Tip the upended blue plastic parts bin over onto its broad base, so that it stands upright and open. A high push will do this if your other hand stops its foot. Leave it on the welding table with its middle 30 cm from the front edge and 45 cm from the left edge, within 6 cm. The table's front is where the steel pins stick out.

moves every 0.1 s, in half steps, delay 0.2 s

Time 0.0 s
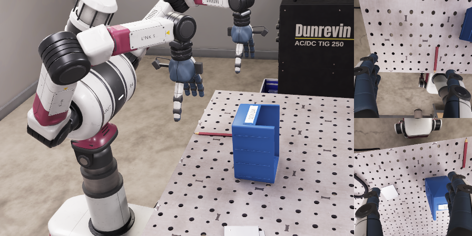C530 R493644522500600500538500593127t500425645i523574647m500574647r477574647e426584479 L549659623500600500463500407126t500576645i523426647m500426647r477426647e491608677

hold
Rt500507503i500496502m500496502r500496502
Rt500532510i500481507m500481507r500481507
Rt500566508i500458510m500458510r500458510 L500500500
Rt500591493i500447507m500447507r500447507
Rt500590475i500452502m500452502r500452502
Ri500471499m500471499r500471499
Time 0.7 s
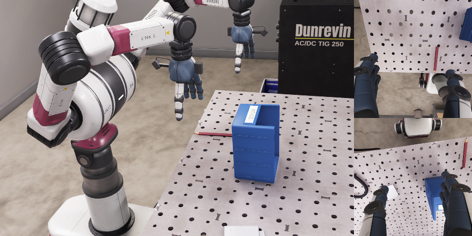C530 R493644522500600500538500593089t500450654i523556653m500556653r477556653e425584479 L549659623500600500463500407126t500576645i523426647m500426647r477426647e491608677

hold
Rt500523484m500484498
Rt500520485m500484499
Rt500518485i500499500m500480498r500499500e509512487
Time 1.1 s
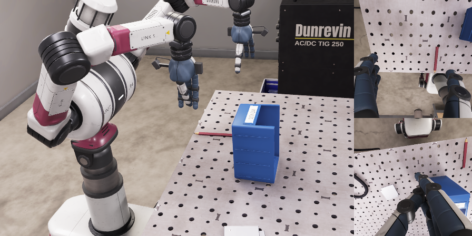C530 R493644522500600500538500593000t500519644i523511656m500529658r477511656e425584479 L549659623500600500463500407126t500576645i523426647m500426647r477426647e491608677

Rm500480498e521530471
Rt500517485e531544461
Rt500518484m500481498e533550460
Rt500517484e534552466
